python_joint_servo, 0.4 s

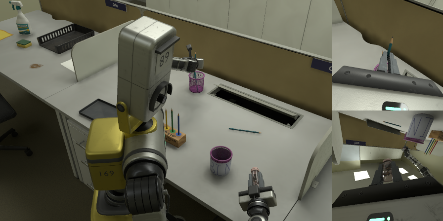R joints 8 7 -7 106 88 -70 -90, 422 -7 167, 21 98 -2, -89 18 -42, 21. L joints 76 98 -100 75 17 -47 -78, 310 838 185, 23 91 -36, 97 -24 0, 5. Torso joints 365. Base. Camera 102 -787 1053, 2 81 -59, 100 -5 -4
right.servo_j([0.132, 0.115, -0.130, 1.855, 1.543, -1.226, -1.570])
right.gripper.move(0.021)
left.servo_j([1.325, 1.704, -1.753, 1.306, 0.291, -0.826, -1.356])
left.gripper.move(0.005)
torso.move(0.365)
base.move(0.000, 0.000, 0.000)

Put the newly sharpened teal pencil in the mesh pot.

right.gripper.move(0.012)
left.servo_j([1.207, 1.583, -1.880, 1.188, 0.199, -0.773, -1.061])
left.gripper.move(0.000)
